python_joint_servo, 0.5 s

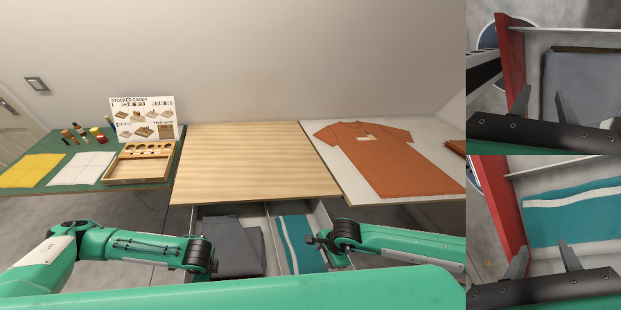R joints 22 79 -74 132 -132 65 -30, 252 -361 167, -9 0 -100, 100 1 -9, 52. L joints 41 33 -100 129 38 -87 1, 234 78 156, -6 -4 -100, 99 -15 -5, 42. Torso joints 735. Base. Camera 134 -6 878, 70 -4 -71, -6 -100 0
right.servo_j([0.379, 1.382, -1.294, 2.300, -2.306, 1.132, -0.525])
right.gripper.move(0.052)
left.servo_j([0.724, 0.582, -1.744, 2.252, 0.670, -1.514, 0.020])
left.gripper.move(0.042)
torso.move(0.735)
base.move(0.000, 0.000, 0.000)

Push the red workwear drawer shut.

right.servo_j([0.390, 1.414, -1.279, 2.326, -2.292, 1.127, -0.531])
right.gripper.move(0.064)
left.servo_j([0.781, 0.405, -1.828, 2.246, 0.658, -1.618, -0.131])
left.gripper.move(0.039)
